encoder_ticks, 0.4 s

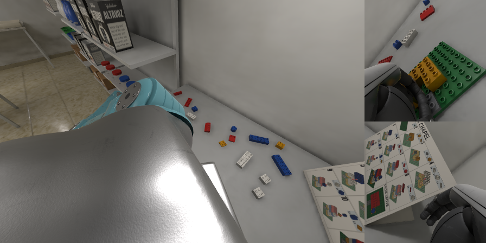R joints 90 77 -80 125 -111 61 -145, 469 -302 237, 0 0 -100, 96 29 0, 51, tips 15 14 124, 21 80 125, 4 79 125. L joints -48 15 75 79 96 -71 -82, -22 613 8, 1 0 -100, -99 -11 -1, 0, tips 18 -42 102, 20 -53 105, 6 -44 65. Torso joints 291. Base. Head 78 49. Camera 91 74 584, 14 65 -75, 98 -21 0
3068,2929,1136,3465,787,2741,399,51,15,14,124,21,80,125,4,79,125,1503,2224,2899,2947,3142,1238,1116,0,18,-42,102,20,-53,105,6,-44,65,291,0,0,2048,2934,2602

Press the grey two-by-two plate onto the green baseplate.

3069,2929,1136,3466,788,2742,399,51,15,13,124,21,80,125,4,79,125,1499,2222,2899,2956,3140,1236,1126,0,18,-43,104,20,-50,105,6,-45,63,291,0,0,2048,2934,2602
